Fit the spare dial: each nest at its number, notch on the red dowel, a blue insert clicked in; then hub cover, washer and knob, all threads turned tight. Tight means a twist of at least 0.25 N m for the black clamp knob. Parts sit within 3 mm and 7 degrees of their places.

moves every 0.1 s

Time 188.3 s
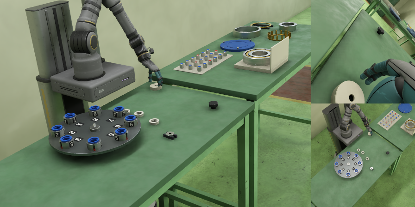C524 R483686734500600500558500419066t513500605i520579606m505578605e429570746

R500514499t500503500i500496500m500495500
Rt500503500i500496500m500495500
R500502499t500503500i500496500m500495500
Rt500503500i500496500m500495500
Rt500503500i500496500m500495500
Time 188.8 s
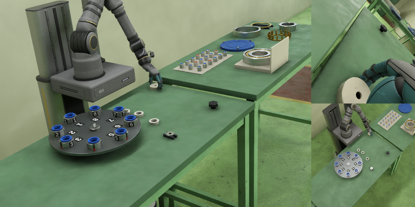C524 R483689734500600500558500419055t513504605i520572606m505571605e431572748

Rt500499500i500496500m500501500
Ri500496500m500501500
Rt500503500i501500500m500498500
Rt501512500i500497500m500494499
Rt501520499i499494499m500490498
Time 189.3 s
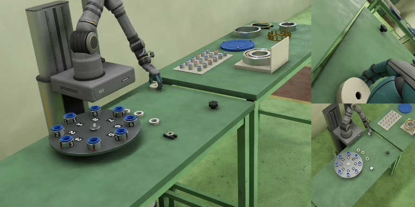C524 R483689734500600500558500419053t513505605i520571606m505570605e431572748

R500498499t501520498i499491499m500490498
R500496499t501520498i499490499m500489498
R500490499
R501484497
R503474491500502500500
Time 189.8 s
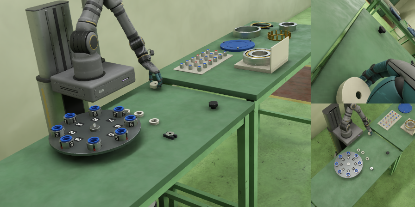C524 R483686734500600500558500419051t513506605i520570605m505570605e430570746

R507466482500506500500
R513463466500512500500
R517464451500517501500
R517470438500520501500
R515476431500522500500
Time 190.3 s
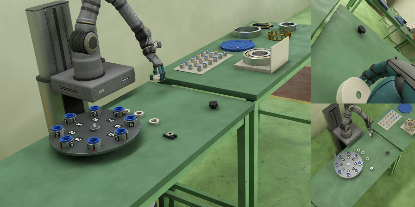C524 R489672717500600501541501409051t513506605i520570605m505570605e429563733

R511482427499523500500
R506486426499523500500
R500490425499523500500
R495492425500523500500
R489494425500522500500
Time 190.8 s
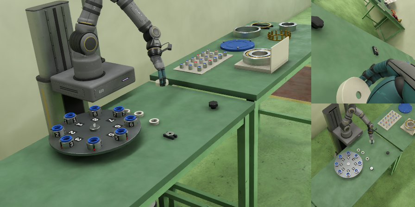C524 R491667687500600500509500400051t513506605i520570605m505570605e434562725

R484495426500522500500
R479497427499522500500
R474498429499522500500
R469499431499522500500
R464499433500522500500
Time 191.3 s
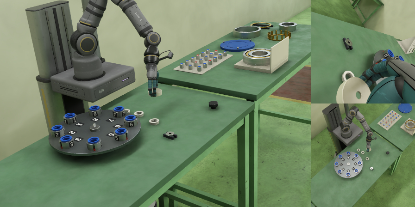C524 R482666658499600500478500402051t513506605i520570605m505570605e441563717

R459499436500521500500
R455499439500521500500
R451500442499521500500
R448500446499521500500
R444500450499521500500
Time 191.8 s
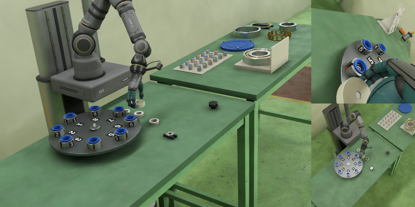C524 R464666633500600500450500413051t513506605i520570605m505570605e445565707

R441500453500520500500
R438499457500520500500
R435499461500520500500t499519498
R433499466500520500500
R433500471499519500500
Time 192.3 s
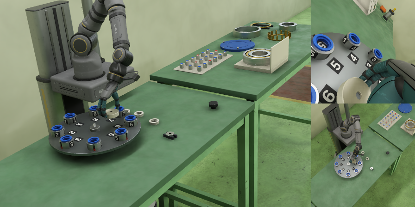C524 R438666616500600501427501431051t512506605i520570605m505570605e446567695

R443504478499516500500
R457508485499512500500
R475507492
Rt502520498
hold
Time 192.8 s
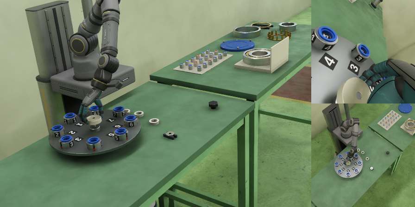C524 R424669611500600500419500441051t512506605i520570605m505570605e445570687

R499500500
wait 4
R500500500
hold
hold
R500505500
R499510501
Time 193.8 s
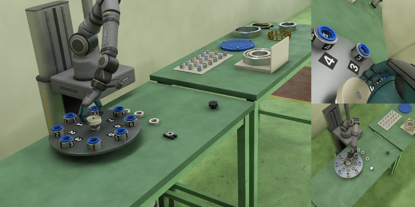C524 R424669611500600500419500441051t512506605i520570605m505570605e446570687

R499513501
R500512500
R500510500
R500508499
R500508499
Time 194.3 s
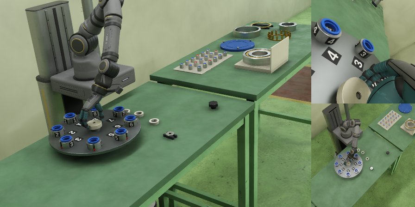C524 R424674611500600500419500441051t512506605i520570605m505570605e448573685

R500509499
R500509500
R500509500t503520498
hold
hold
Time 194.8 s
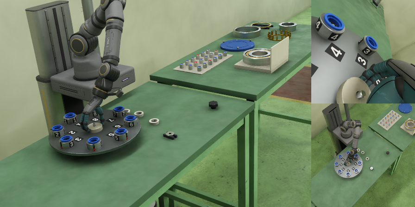C524 R424677611500600500419500441051t513506605i520570605m505569605e450575684

hold
R500501499501500500500t501515499i499493500m500492499
R500500499t500505500i500498500m500497500
Rt500499500i500501500m500501500
R500498500t500499500i500501500m500501500
R500493500t500499500i500502500m500502500
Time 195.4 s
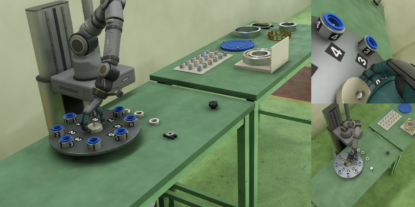C524 R424677611500600500419500441055t513503605i520571605m505571605e449575684

R501487500t500498500i500503500m500502500
R504478499t500495500i500507500m500508500
R512472498500499500500t500492500i500509500m500510500
R530477496500498500500t500495500
R549486495500496500500
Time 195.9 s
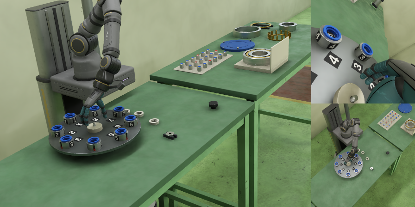C524 R428669611500600500419500441071t513496605i520581605m505580605e447571688

R563495494500496500500
R569499494500495500500
R571500494500495500500
R571500493500495500500
R571501493500495500500
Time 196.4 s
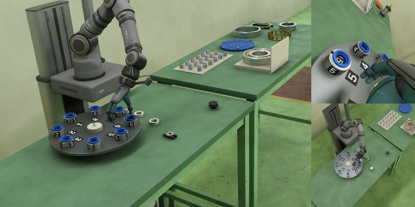C524 R455668609500600500424500436072t513496605i520581605m505582605e453576689

R570502493500495500500
R570505494500495500500
R569509494500495499500
R566518494500495499500
R560526494500496499500
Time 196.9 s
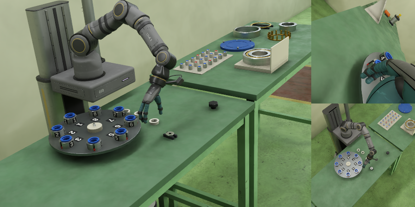C524 R484670607499600500428500430072t513496605i520581605m505582605e462589686

R545532495
R528532497500498499500
R513523499
hold
hold
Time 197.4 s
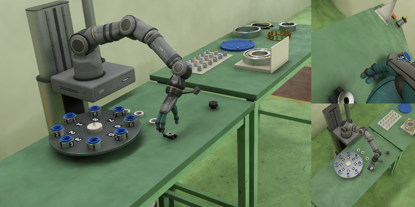C524 R496681606500600500430500429072t513496605i520581605m505582605e466602681

R500501499
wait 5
R499499499
hold
hold
R499508500499499501500t500506500i500495500m500494500
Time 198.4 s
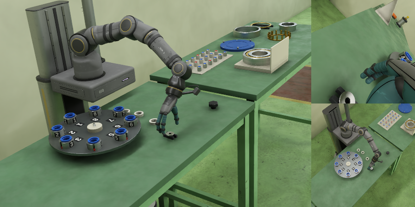C524 R496681606500600500430500428072t513497605i520581605m505581605e466602681

R500516501498497502500t500511500i500489500m500489500
R500520501t499511500i500488500m500488500
R500519500t499501500i500499500m500499500
R499512500t500508500i500497500m500496500
Rt500503500
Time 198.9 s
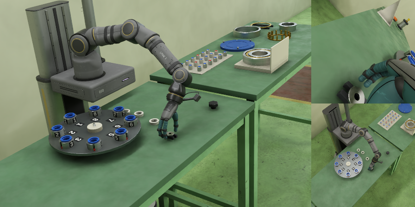C524 R496688606498600498432498427051t513508605i520571606m505571605e467606682

Ri500496500
R500500500t500503500m500497500
Rt501511499i499495500m500494499
Rt500501500i500499500m500501500
Rt500502500i500495500m500496500
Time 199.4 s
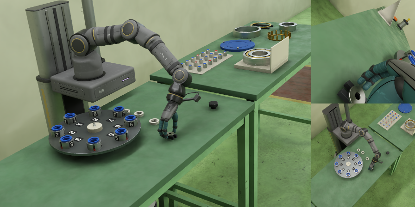C524 R496689606498600498432498427039t513515605i520567606m505566605e467607682

Rt499503500i500495500m500495500
Ri500495500m500495500
Ri500494500m500495500
Rt500504500i500494500m500495500
Rt500504500i500494500m500495500
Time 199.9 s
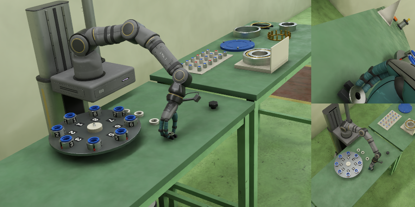C524 R496689606498600498432498427028t512518605i520559606m505559605e467607682

Rt500499500i500499500m500495500
Rt501504499i500497499m500499499
Rt501509498i500496499m500498499
Rm500499499
Rm500497499
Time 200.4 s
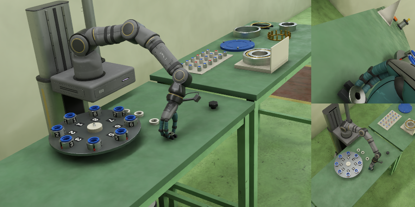C524 R496689606498600498432498427027t513519604i521558606m505558605e467607682

Ri499495499
hold
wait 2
Rt501508499
hold
Rt501509499
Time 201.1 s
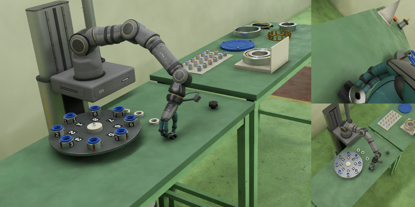C524 R496689606498600498432498427026t513519604i520558606m505558605e467607682

hold
hold
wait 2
R500498499
R499497499501500499500
R499493499502500498500
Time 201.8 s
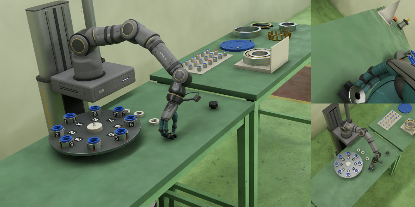C524 R496688606499600498432498427026t513519605i520558606m505558605e467606681

R499488500
R496479500
R491468500
R477460501
R459457503
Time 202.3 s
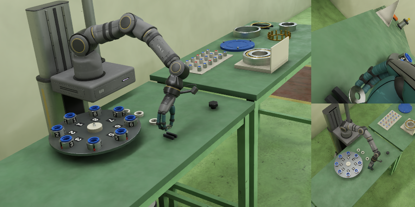C524 R493679606500600500432500427026t513519605i520558606m505558605e465598683

R441462506500501500500
R429472507
R423483508e472455512
R420491508501501501500
R419496508
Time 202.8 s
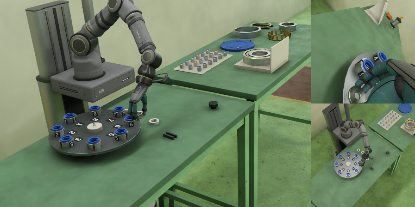C524 R466668608501600500432500427026t513519605i520558606m505558605e455578689

R419498508501501501500
R419500508
R419500508500501500500
R428503507500501500500
R445508506
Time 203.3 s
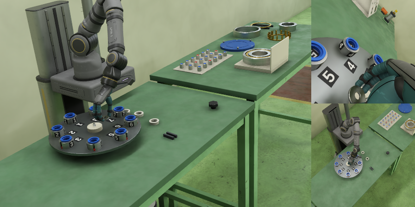C524 R433668610500600500431500428026t513519605i520558606m505558605e445569690

R465510504
hold
R493503500500501501500
hold
hold
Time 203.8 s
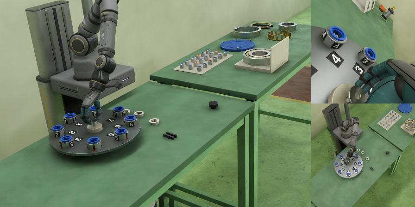C524 R424670611500600500430500428026t513519605i520558606m505558605e445569688

hold
hold
hold
R501501499
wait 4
R501502500
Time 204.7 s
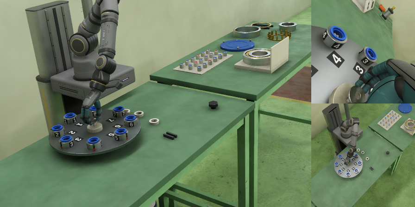C524 R424670611500600500430500429026t513519605i520558606m505558605e445569688

R501504501
R501505501
R500504500
R500504500
R499503499
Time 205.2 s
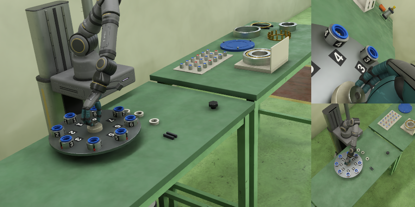C524 R424672611500600500430500429026t513519605i520558606m505558605e446570687

R500504499
R500504499t500509498
hold
hold
hold
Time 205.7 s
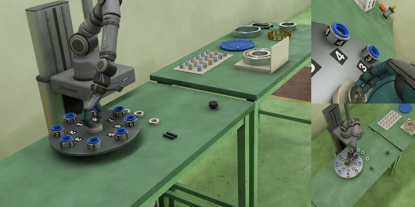C524 R424673611500600500430500429026t512519605i520558606m505558605e447571687

hold
R500499500t500504499i499497499m500498499
Rt501500500i500499500m500499500
R500498500t500499500i500501500m500501500
R500497500t500499500i500502500m500502500
R500493500t500498500i500503500m500503500
R501488500500499499500t500497500i500503500m500503500
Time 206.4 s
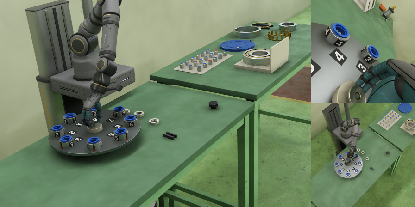C524 R424673611500600500430500429030t512517605i520560606m505560605e446571687

R511486504500494499500t500493500i500509500m500508500
R524487509500487500500t500488500i500513500m500513500
R542491517500478500500t501489500i500513500m500512500
R556495522500470500500m500508500
R565498526500465500500
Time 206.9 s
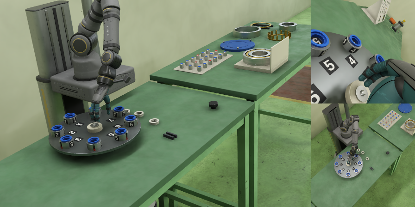C524 R436668616500600500446500416057t513505605i520575606m505574605e444566695

R568499527501464500500
R569499527501463500500
R568499527501463500500
R568499527500463500500
R569499528500463499500
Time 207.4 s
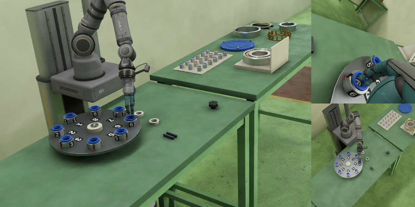C524 R463668628499600500496500400059t513504605i520576606m505575605e443564705

R569499528500463499500
R569500527500463499500
R569500527501463499500
R569501527501463500500
R568501527501463500500
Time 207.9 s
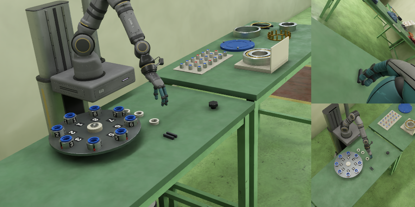C524 R492668640499600500547500412059t513503605i520576606m505575605e443564704

R568502527500463499500
R568504526500463499500
R569505526501463499500
R569507526501463499500
R569508526501463499500
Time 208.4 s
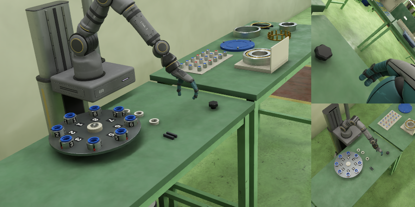C524 R520670652498600500585501448059t513503605i520576606m505575605e445569688

R567512526501464498500e507548435
R563516523501466498500e510559440
R549521516501474498500
R533523510501482498500
R517519505
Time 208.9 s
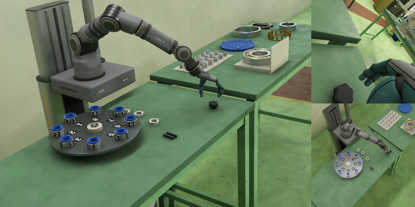C524 R543677662499600499599501489059t513503605i520576606m505575605e450589668

hold
hold
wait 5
R499499500
hold
hold
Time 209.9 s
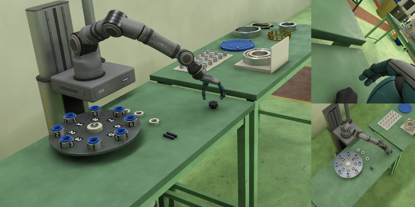C524 R545680663500600500600500492059t513503605i520576606m505575605e451593666

hold
R500508500500501500500t500504500i500497500m500495500
R500516500500502500500
R500521500m500495500
R500519500t500504500i500497500m500495500
R499512499i500497500m500495500
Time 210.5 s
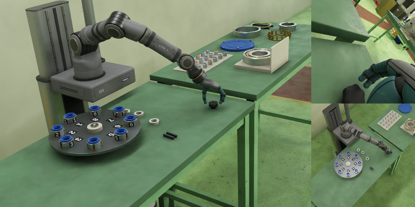C524 R545686663500600500600500490051t513507605i520573606m505569605e453595667

Rt500504500m500495500
Rt500504500i500497500m500495500
R500500500i500497500m500495500
R500500500t499504500i500496500m500495500
Rt499504500i500495500m500495500
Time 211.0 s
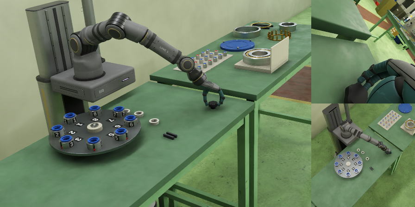C524 R545687663500600500600500490040t513512605i520568606m505562605e454596668

Rt500499500i500495500m500500499
Ri500494500
Ri500493500
Ri500493499
Rt500502499i500498499
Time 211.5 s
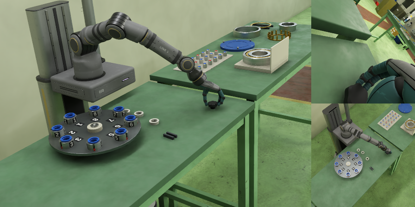C524 R545687663500600500600500490038t513510605i521560606m505562605e454596668

Rt500511499i499496499m500497500
R499498499t501519497i499494499m500494499
R499496499t502521496i498490498m500492498
R499490499i498489497
R498484499t502520496i498486497m500489497
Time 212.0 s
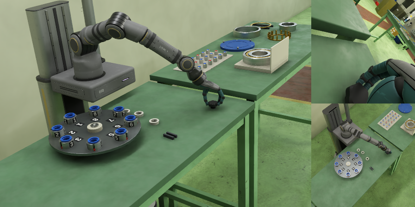C524 R545686663500600500600500490034t513515604i520560606m505561605e454595667

R493473497
R485464494500501500500t502521495
R469460488t502522495
R454462482501502500500t502523495
R442468477501502500500
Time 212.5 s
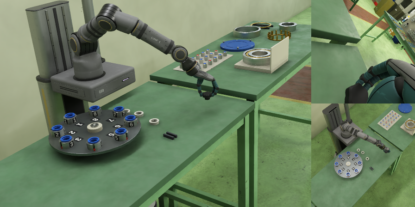C524 R537673659500600500599500489033t512514605i520559606m506560605e444585666

R435475474
R432482473500502501500
R431487472500502501500
R431491472500503501500
R430494472e434496494
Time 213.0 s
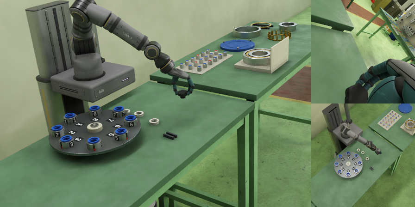C524 R510665648500600500599500486033t512514605i520559606m506560605e420574662

R430496472501502500500
R430497472501502500500
R430498472500503500500
R430498472
R430499472500503500500
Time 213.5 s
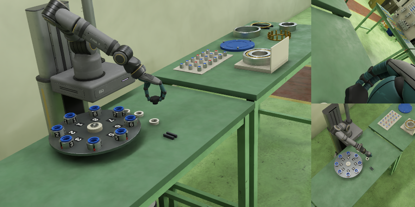C524 R482664636500600500598500482033t512514605i520559606m506560605e393577662

R430500471
R430500471501502500500t503523495
R431500471500502500500e446527520
R431501472500503501500e452527522
R431502472500503501500e459526523
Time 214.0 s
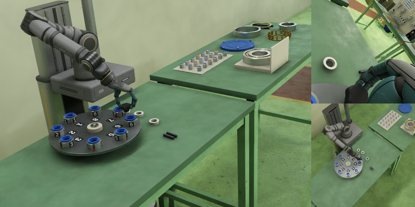C524 R453664623501600500598499479033t513514605i520559606m506560605e369587668

R431502472500503501500
R433502473
R443504477500502500500
R456505482
R473504489
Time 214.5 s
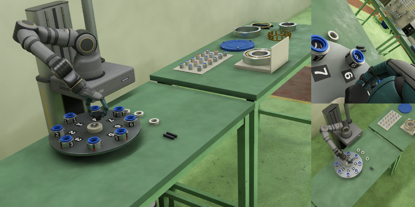C524 R428666612501600500597499476033t513514605i520559606m506560605e357596676

hold
hold
hold
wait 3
R502500500
hold
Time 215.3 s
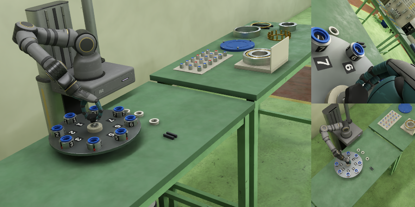C524 R424666611500600500597500476033t513514605i520559606m506560605e356597676

R502500499
hold
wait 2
R501501500
R502502501
R502504501
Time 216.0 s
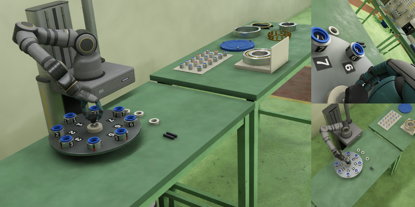C524 R425667611500600500597500476033t513514605i520559606m506560605e356597676

R502504501
R501504500
R501504500
R500503500
R501503500500502500500
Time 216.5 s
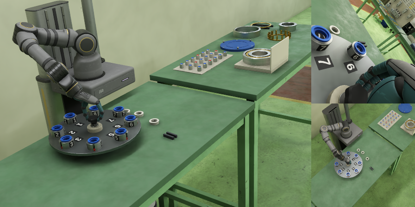C524 R425668611500600500597500476033t513513605i520559606m506560605e356598676

R501502499500514500500
R501501499501527501500
R501501499501537501500
R501502499500541501500
R501502499500542500500t504524495
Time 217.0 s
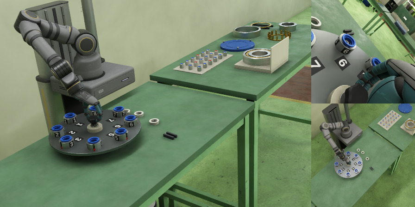C524 R425668611499600501583501444033t512513605i520559606m506560605e362584679

R501503500500542500500
R501503500500540500500
R500502500500537500500
R500501500500534500500
R499501499499531500500t504523495
